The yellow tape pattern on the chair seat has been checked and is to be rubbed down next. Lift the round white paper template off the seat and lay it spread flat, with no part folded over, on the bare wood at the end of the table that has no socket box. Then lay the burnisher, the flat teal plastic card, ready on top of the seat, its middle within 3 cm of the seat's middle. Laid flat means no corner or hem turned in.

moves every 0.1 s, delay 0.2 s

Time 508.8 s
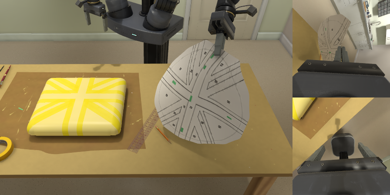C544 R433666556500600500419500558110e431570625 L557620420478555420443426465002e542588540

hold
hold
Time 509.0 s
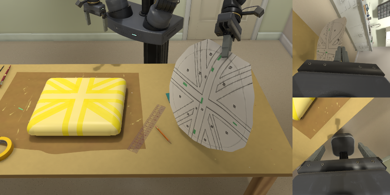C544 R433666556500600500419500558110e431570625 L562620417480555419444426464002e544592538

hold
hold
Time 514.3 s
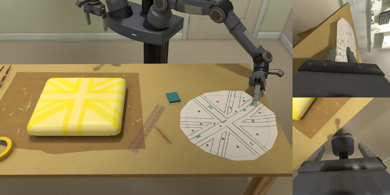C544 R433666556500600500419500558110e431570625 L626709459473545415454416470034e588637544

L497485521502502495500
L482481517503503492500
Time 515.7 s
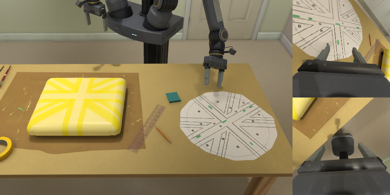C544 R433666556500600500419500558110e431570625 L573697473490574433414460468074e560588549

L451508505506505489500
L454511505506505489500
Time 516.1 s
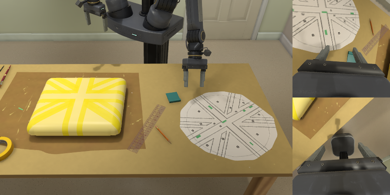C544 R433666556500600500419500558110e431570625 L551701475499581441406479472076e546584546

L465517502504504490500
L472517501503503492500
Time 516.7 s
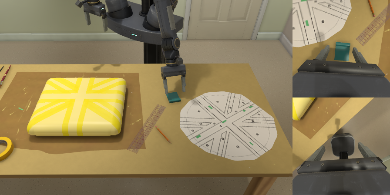C544 R433666556500600500419500558110e431570625 L532711476511585448402500479076e509591538

hold
L500501499
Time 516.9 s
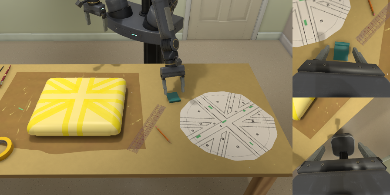C544 R433666556500600500419500558110e431570625 L532711476511585448402500479076e506592538

L499504497
L499507495500501500500e497509493
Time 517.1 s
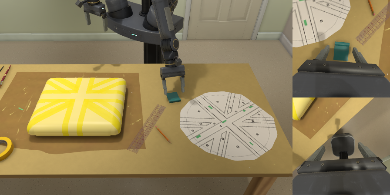C544 R433666556500600500419500558110e431570625 L532711476511584448402500479076e506592538

L500509493e498511492
L501509493e499511492
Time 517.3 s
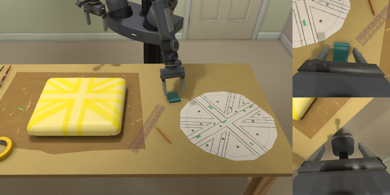C544 R433666556500600500419500558110e431570625 L532713475511585448402500479076e506593537

L501508495e500509493
L500506497e499507494
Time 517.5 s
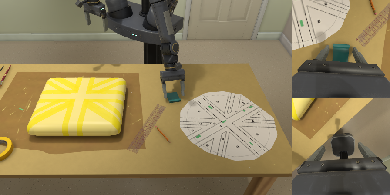C544 R433666556500600500419500558110e431570625 L532715473511585448402500480076e505596535

L500503498e499505497
Le500502499
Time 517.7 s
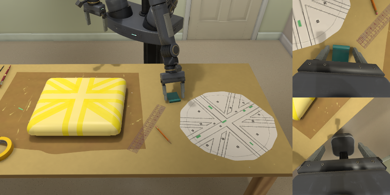C544 R433665556500600500419500558110e431570625 L532717472511585448402500480076e505598533

hold
hold
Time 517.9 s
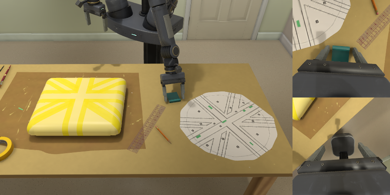C544 R433666556500600500419500558110e431570625 L532718471511585448402500480076e505599533

L500499501500500500494
hold
hold
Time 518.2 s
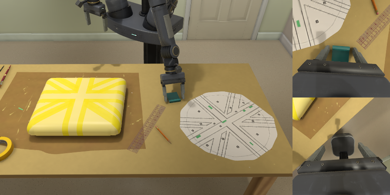C544 R433666556500600500419500558110e431570625 L532718471511585448402500480076e505599533

hold
L500499501500500500494
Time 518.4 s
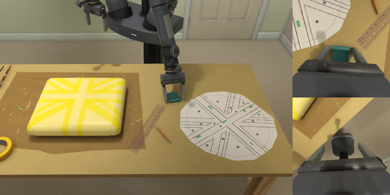C544 R433666556500600500419500558110e431570625 L532718471511585448402500480075e506599533

hold
L500499501500500500494
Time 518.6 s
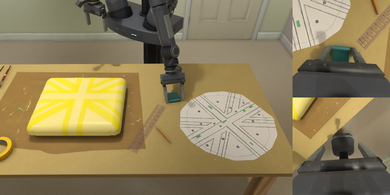C544 R433666556500600500419500558110e431570625 L532718471511585448402500480065e506599533

hold
L500499501500500500494
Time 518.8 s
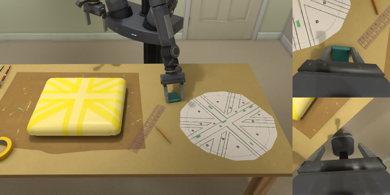C544 R433666556500600500419500558110e431570625 L532718471511585448402500480059e506599532

hold
hold
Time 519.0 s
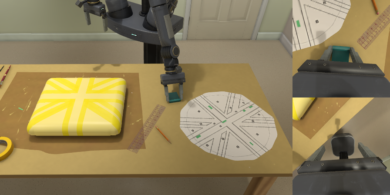C544 R433666556500600500419500558110e431570625 L532718471511585448402500480057e506599532

hold
L499494502500500500494
L498487501500501500500
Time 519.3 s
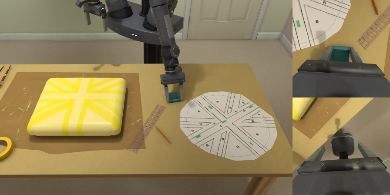C544 R433666556500600500419500558110e431570625 L532718471510585448402500480057e506599532

L495477500500503500500
L490468499500504500500
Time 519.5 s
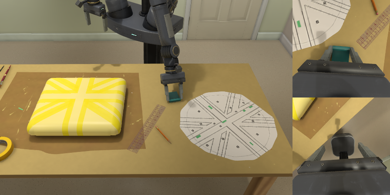C544 R433666556500600500419500558110e431570625 L532717471510585448402500480057e506598533

L482461498500506500500
L474459496500508500500
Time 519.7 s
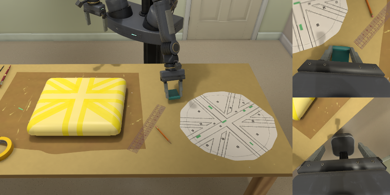C544 R433666556500600500419500558110e431570625 L531711471509585448402500483057e509594535

L465461494499509500500
L458466493499509500500
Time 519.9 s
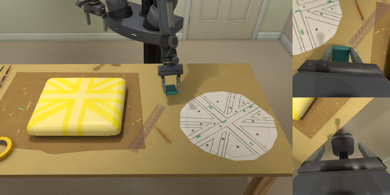C544 R433666556500600500419500558110e431570625 L526703470506585448401500488057e514587540

L452472493500509500500e507492508
L451478492500509500500e500498503
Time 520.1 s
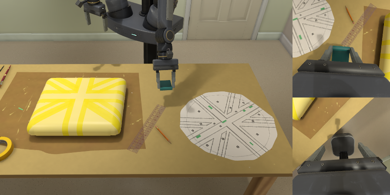C544 R433666556500600500419500558110e431570625 L518694468503585447400500495057e520582545

L448482492500509500500e495502498
L448486492500509500500e492505495
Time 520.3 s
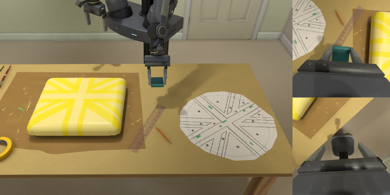C544 R433665556500600500419500558110e431570625 L507689467499585447400500501057e522580547

L446488491500510501500e489507492
L447490491500509501500e486509490
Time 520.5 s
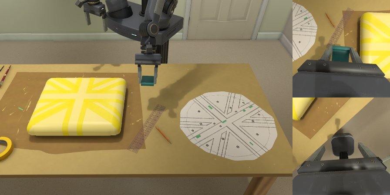C544 R433666556500600500419500558110e431570625 L496685465496585447400500508057e521580547

L446491492500509500500e484512489
L445494492499509500500
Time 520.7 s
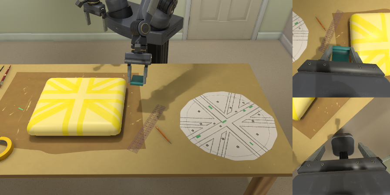C544 R433666556500600500419500558110e431570625 L484683462492585448401500515057e519582546

L447496492499509500500
L446497491500509500500
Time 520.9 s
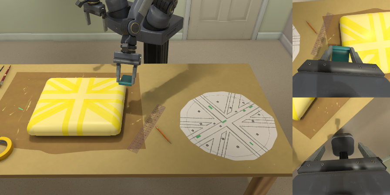C544 R433666556500600500419500558110e431570625 L472682460488585449403500522057e515584543

L446499491500509500500
L447500491499509501500
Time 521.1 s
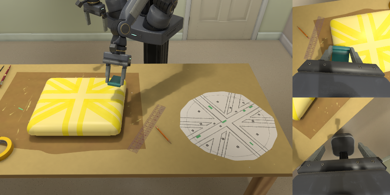C544 R433666556500600500419500558110e431570625 L460681458485585449404500529057e511588541

L446501492499509501500e479530483
L447503492500509500500e480536481
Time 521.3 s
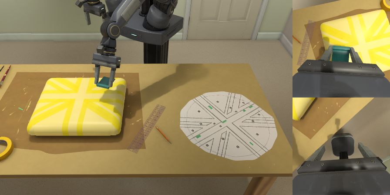C544 R433666556500600500419500558110e431570625 L448681456482585451406500535057e507593537

L452505492500508500500e478537485
L461505493499507501500
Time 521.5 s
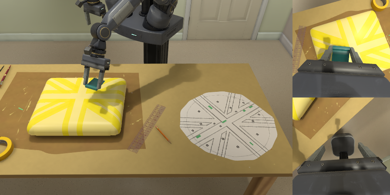C544 R433665556500600500419500558110e431570625 L436682454478585452409500542057e502599534

L472503497499505501500
L483501499499503500500
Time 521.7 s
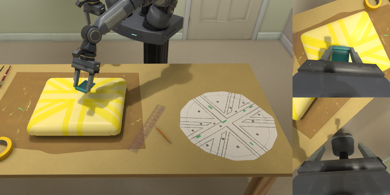C544 R433666556500600500419500558110e431570625 L426684452475585454412500547057e497607530

L492499500
L498499500
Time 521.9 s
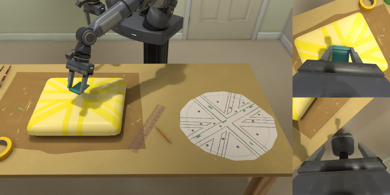C544 R433666556500600500419500558110e431570625 L420684451474585454413500550057e493613529

hold
hold
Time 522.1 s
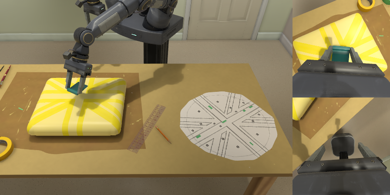C544 R433666556500600500419500558110e431570625 L419684451474585454414501551057e492614529

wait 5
L501504501
L501510501
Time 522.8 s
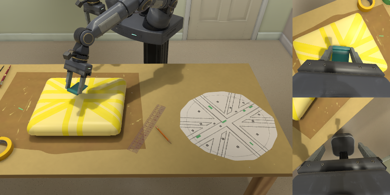C544 R433666556500600500419500558110e431570625 L419684451473585454414500550057e491614529

L501519501
L501524501
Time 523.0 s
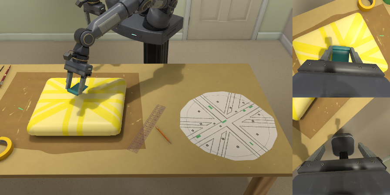C544 R433666556500600500419500558110e431570625 L419686451473585454414500550057e491615529

L501523501
L500519501
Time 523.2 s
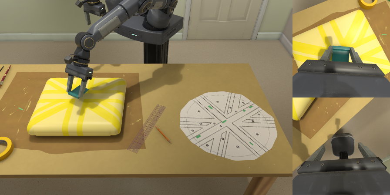C544 R433666556500600500419500558110e431570625 L419691451474585454414501550057e491617528

L500512501
L500507501500500500519
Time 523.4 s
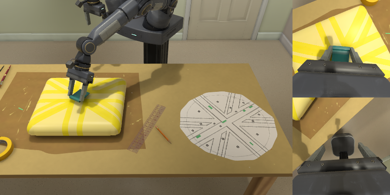C544 R433666556500600500419500558110e431570625 L419696451474585454414500550057e491619527

hold
hold
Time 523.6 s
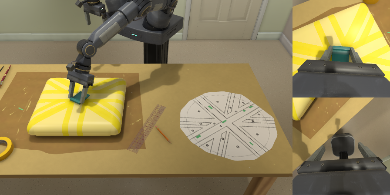C544 R433666556500600500419500558110e431570625 L419698451474585454414500550057e490621527

hold
hold
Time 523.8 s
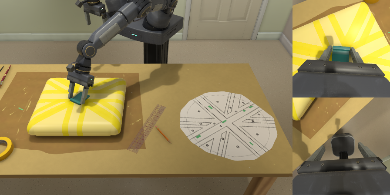C544 R433666556500600500419500558110e431570625 L419699451473585454414500550068e490622527

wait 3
L502495504
L504490507500500500534
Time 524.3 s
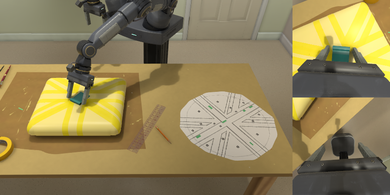C544 R433666556500600500419500558110e431570625 L419699451473585454414500550076e490622527

L507482511
L509475516e509472508
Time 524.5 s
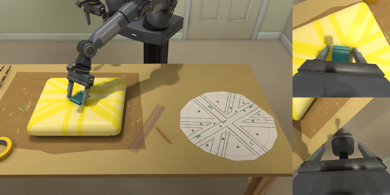C544 R433666556500600500419500558110e431570625 L420698451474585454414500550076e491621527

L512469521e512465512
L514467524e516464514
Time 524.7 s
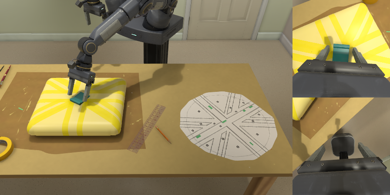C544 R433666556500600500419500558110e431570625 L421695453473585454414500550076e493616528

L516466525e519465515
L516467526e519467516
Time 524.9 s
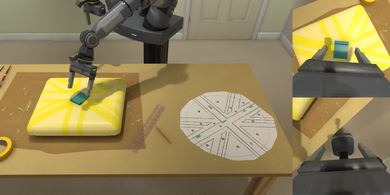C544 R433666556500600500419500558110e431570625 L423688458473585454414500550099e495608530

L515473524e517472516
L514478521
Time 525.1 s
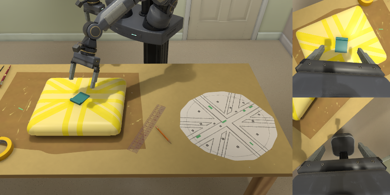C544 R433666556500600500419500558110e431570625 L427681463473585454414500550110e500600534

L510484516
L506489510
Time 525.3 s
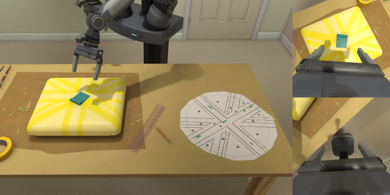C544 R433665556500600500419500558110e431570625 L430675468473585454414500550110e504593538

L502495505
hold
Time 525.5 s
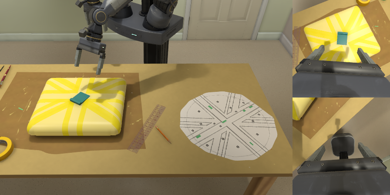C544 R433666556500600500419500558110e431570625 L433671472473585454414500550110e507589540

hold
hold
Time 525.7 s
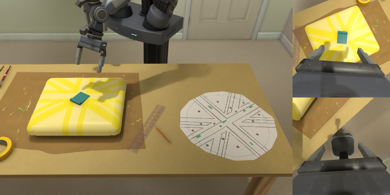C544 R433666556500600500419500558110e431570625 L433670473473585454414500550110e507588541

L501499501
hold
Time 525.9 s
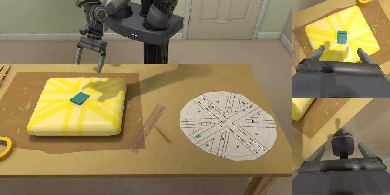C544 R433666556500600500419500558110e431570625 L433670473473585454414500550110e507588541

hold
hold
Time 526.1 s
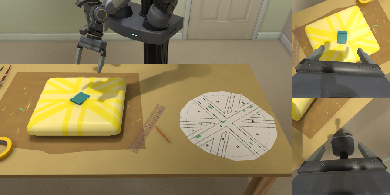C544 R433666556500600500419500558110e431570625 L433670473473585454414500550110e507588541

hold
hold
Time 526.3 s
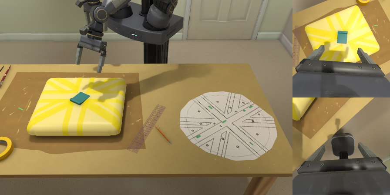C544 R433666556500600500419500558110e431570625 L434670473473585454414500550110e508588541

hold
hold
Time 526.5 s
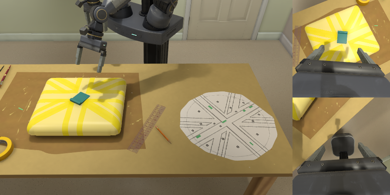C544 R433666556500600500419500558110e431570625 L434670473473585454414500550110e508588541

done
